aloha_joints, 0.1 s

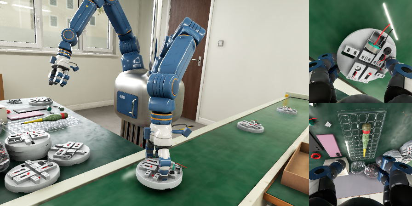R joints -36 44 -36 112 -135 -13 55, 528 -94 190, 38 14 -91, -2 99 14, 60, tips 0 -42 116, 15 40 117, -15 40 118. L joints 47 61 16 59 137 -48 40, 506 552 52, 7 9 -99, 56 82 12, 92, tips 0 60 116, 15 -55 117, -16 -55 117. Torso joints 192. Camera 929 907 360, -71 -66 -24, -69 72 8
[0.812, 1.056, 0.286, 1.032, 2.397, -0.844, 0.693, 0.80, 0.000, 0.060, 0.116, 0.015, -0.055, 0.117, -0.016, -0.055, 0.117, -0.620, 0.761, -0.637, 1.957, -2.353, -0.229, 0.969, 0.52, 0.000, -0.042, 0.116, 0.015, 0.040, 0.117, -0.015, 0.040, 0.118, 0.192]

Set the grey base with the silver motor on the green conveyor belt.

[0.823, 1.104, 0.293, 0.954, 2.399, -0.858, 0.654, 0.67, 0.000, 0.045, 0.117, 0.015, -0.042, 0.117, -0.015, -0.041, 0.117, -0.620, 0.762, -0.637, 1.957, -2.353, -0.230, 0.969, 0.52, 0.000, -0.042, 0.116, 0.015, 0.040, 0.117, -0.015, 0.040, 0.118, 0.192]
